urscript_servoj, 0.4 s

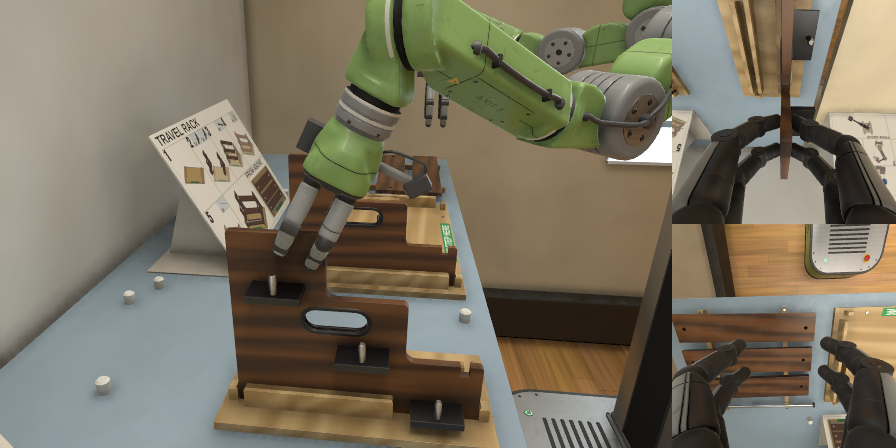R joints 30 -25 90 46 124 143 4, 424 -396 206, 0 0 -100, 0 100 0, 82, tips 18 -49 147, 18 49 147, -18 49 147, -18 -49 147. L joints 34 24 28 64 155 116 21, 616 484 222, 43 0 -90, 1 100 0, 4, tips 18 11 145, 18 -9 144, -18 -9 144, -18 12 145. Torso joints 749. Base. Camera 515 979 458, 11 -92 -38, -99 -12 0
servoj([0.5307, -0.4401, 1.5753, 0.7952, 2.1650, 2.4942, 0.0653]) # right
rq_move(89) # right
set_thumb([0.018, -0.049, 0.147]) # right
set_index([0.018, 0.049, 0.147]) # right
set_middle([-0.018, 0.049, 0.147]) # right
set_ring([-0.018, -0.049, 0.147]) # right
servoj([0.5916, 0.4237, 0.4907, 1.1162, 2.7075, 2.0324, 0.3595]) # left
rq_move(246) # left
set_thumb([0.018, 0.011, 0.145]) # left
set_index([0.018, -0.009, 0.144]) # left
set_middle([-0.018, -0.009, 0.144]) # left
set_ring([-0.018, 0.012, 0.145]) # left
set_torso([0.749])
set_base([0.000, 0.000, 0.0000])

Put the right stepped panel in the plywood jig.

servoj([0.5316, -0.4417, 1.5757, 0.7965, 2.1655, 2.4939, 0.0646]) # right
servoj([0.5921, 0.4208, 0.4963, 1.1204, 2.7036, 2.0403, 0.3558]) # left
rq_move(255) # left
set_thumb([0.018, -0.017, 0.128]) # left
set_index([0.018, 0.029, 0.117]) # left
set_middle([-0.018, 0.029, 0.117]) # left
set_ring([-0.018, -0.027, 0.118]) # left
set_base([0.000, 0.000, 0.0002])
